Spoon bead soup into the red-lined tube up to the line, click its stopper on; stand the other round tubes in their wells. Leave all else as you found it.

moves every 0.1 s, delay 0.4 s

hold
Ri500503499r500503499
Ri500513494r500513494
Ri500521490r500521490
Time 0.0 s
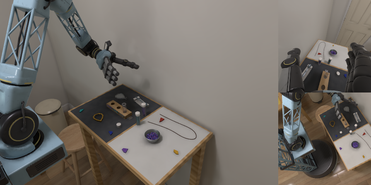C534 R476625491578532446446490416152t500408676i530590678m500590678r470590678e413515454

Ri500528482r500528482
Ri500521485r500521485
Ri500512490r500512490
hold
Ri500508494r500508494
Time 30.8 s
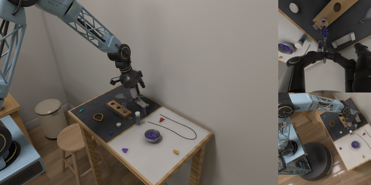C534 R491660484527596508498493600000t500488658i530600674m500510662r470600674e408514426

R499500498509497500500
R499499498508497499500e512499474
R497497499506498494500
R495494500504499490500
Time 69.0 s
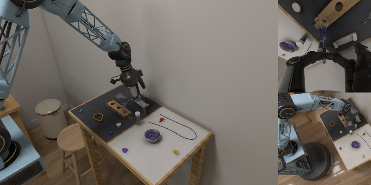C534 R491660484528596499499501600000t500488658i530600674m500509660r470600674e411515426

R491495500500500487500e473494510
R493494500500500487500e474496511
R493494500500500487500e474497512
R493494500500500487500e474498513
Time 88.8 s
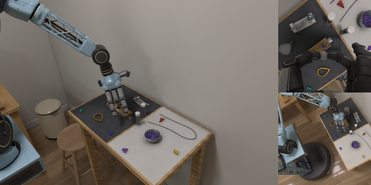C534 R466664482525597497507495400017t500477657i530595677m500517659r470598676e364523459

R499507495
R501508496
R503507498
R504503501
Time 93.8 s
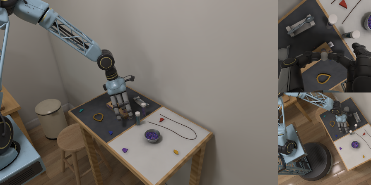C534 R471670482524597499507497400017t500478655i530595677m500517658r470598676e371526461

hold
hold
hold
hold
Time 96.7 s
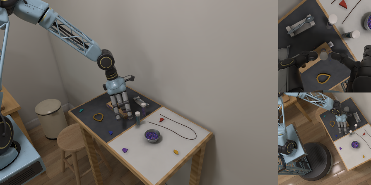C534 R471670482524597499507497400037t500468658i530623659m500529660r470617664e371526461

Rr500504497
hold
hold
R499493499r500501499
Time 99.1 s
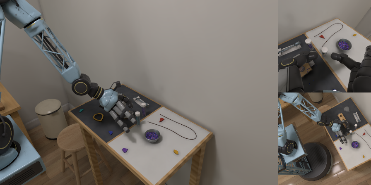C534 R483663461578562506507501400036t500469658i530625657m500529660r470625657e371520454

R514520500499500500500
R517523499
R517520500e523517515
R513514499e518512509
R507506500e510506504
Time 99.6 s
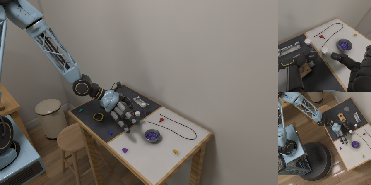C534 R484665461578562506507500400036t500469658i530625657m500529660r470625657e374522456

R502502500e504501500
Re501500499
hold
hold
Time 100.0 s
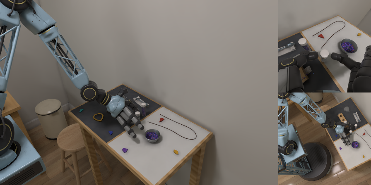C534 R490673461578562505507500400036t500469658i530625657m500529660r470625657e382529462

Rt500504500m500496500
Rt500505500m500495500
Rm500495500
Rt500504500m500495500
Rm500495500
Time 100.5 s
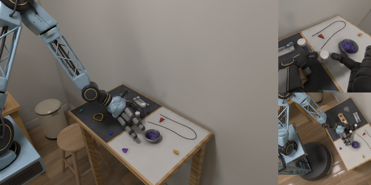C534 R491674461578562505507500400036t500469658i530625657m500529660r470625657e383529462

Rt500503500m500495500
Rt500503500m500495500
Rt500504500m500495500
Rt500504499m500498500
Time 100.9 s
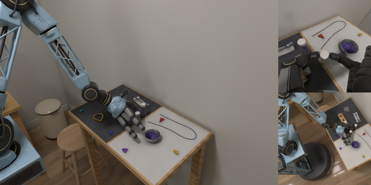C534 R491674461578562505507500400026t500474658i530625657m500523660r470625657e383529462

Rt500502498i500499501m500496498r500498502
Rt500504497i500493506m500491495r500493506
Rt500506496m500487493
Ri500493506r500493506
Rt500508496i500492506m500488494r500492506
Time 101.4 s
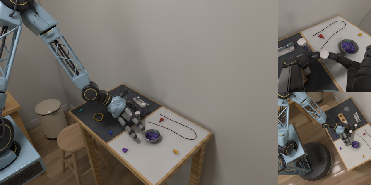C534 R491674461578562505507500400019t500477659i530625657m500518661r470625657e383529462

Ri500492506r500492506
Ri500492506r500492506
Ri500492505r500492505
Rt500507497i500492505r500492505
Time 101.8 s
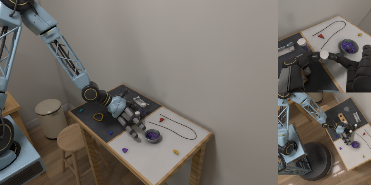C534 R491674461578562505507500400016t500477658i530618662m500517659r470618662e383529462

R500496500
R500490500i500494503r500494503
R499478502
R496463505i500495502r500496502
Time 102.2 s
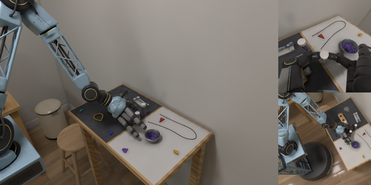C534 R491674461578562505507500400016t500477657i530610669m500517659r470610669e383529462

R493452509i500495502r500496502
R491447511e460471467
R492450513i500496502r500496501e464474466
R492456512e468480471
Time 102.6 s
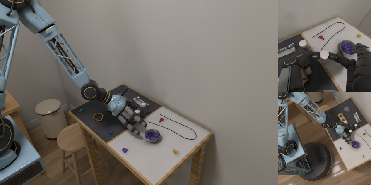C534 R491670461578562505507500400016t500477658i530601673m500517659r470601673e381526460

R491463511r500497501e469488479
R491467513e471491483
R487474519e477493485
R481482526e487492483
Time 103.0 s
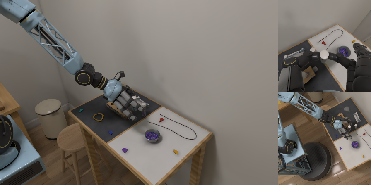C534 R488650465578563506507500400016t500477658i530597675m500517659r470597675e366515446

R476491531e492494487
R473506534e489504506
R472523536e486515526
R476540531e495521539
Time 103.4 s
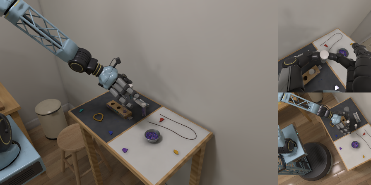C534 R483637470578563506507500400016t500477658i530595676m500517659r470595676e355510437

R483550522e501526545
R489553514e500531547
R490548512
R492534509
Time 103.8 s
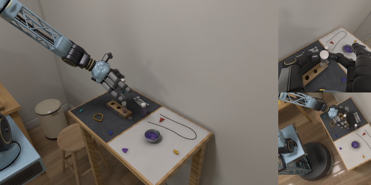C534 R472638483578563506507500400016t500477658i530595676m500517659r470594676e351511439

R496521504
R498509502
hold
hold
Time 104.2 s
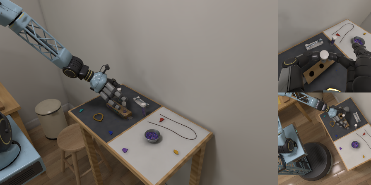C534 R466658491578562505507499400016t500477658i530595676m500517659r470594676e350523457

R500500499
hold
hold
hold
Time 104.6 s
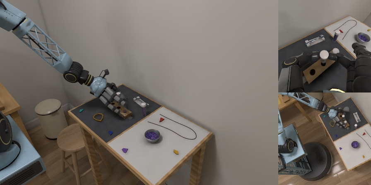C534 R465664492578562505507500400016t500477658i530595676m500517659r470594676e349527462

R499502500
R497505500
R495508499
R494509499499500499500
R496509499
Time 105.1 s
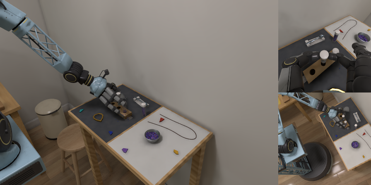C534 R465664492578562505507500400016t500477658i530595676m500517659r470594676e349527462

R498509500
R500509500
R500510500
R500510500
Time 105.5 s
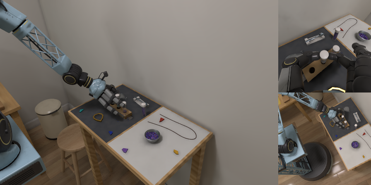C534 R463667492578562505507499400016t500477658i530595676m500517659r470594676e349529463

R500509499
R500505500
hold
hold
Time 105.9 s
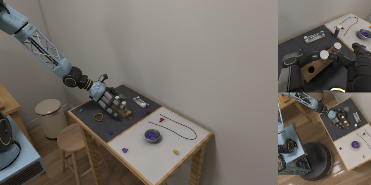C534 R463671492579562505507499400016t500477658i530595676m500517659r470594676e349532466

hold
Rt500505498m500490496
Rt500502499m500496499
Rt500499500m500500501
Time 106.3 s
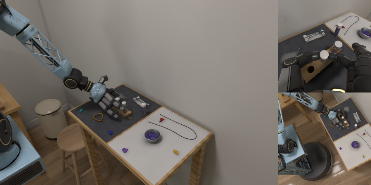C534 R463673492578562505507499400016t500477657i530595676m500517659r470594676e349533468

Rm500501500
Rt500499500
Rt500499500m500501499
Rt500497500m500503499
Rt500493500i500510495m500508500r500510495
Rt500491500i500517491m500511500r500519489
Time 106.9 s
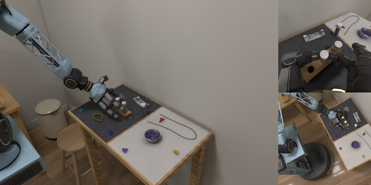C534 R463673492578562505507499400019t500476658i530595676m500518660r470594676e349533468

Rt500494500i500520488m500508500r500522487
Rt500498500i500516489m500504500r500519487
Ri500513490r500513490
Ri500510492r500508493
